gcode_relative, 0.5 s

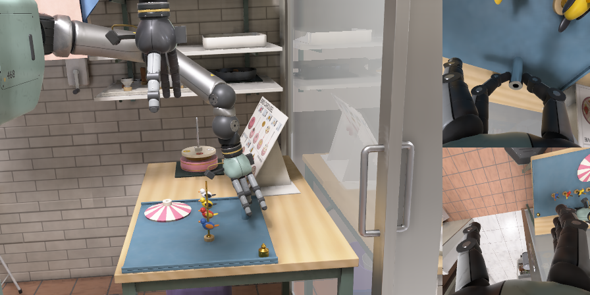R 475 -153 443, 0 0 -100, 0 100 0, 126, tips 0 -75 145, 23 74 147, 0 74 147, -23 74 147. L 631 234 64, 20 2 -98, -33 94 -5, 16, tips 0 18 144, 23 -92 138, 0 -15 146, -23 -94 136. Base. Camera 634 -1064 591, -5 96 -27, 100 4 -4

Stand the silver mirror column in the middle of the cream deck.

T2 G91 G1 X-1.2 Y4.3 Z32.3 A0.0 B0.0 C0.0 S0.8
T2 M100 (index) 0.0 11.3 6.3
T2 M100 (ring) 0.0 10.6 5.8
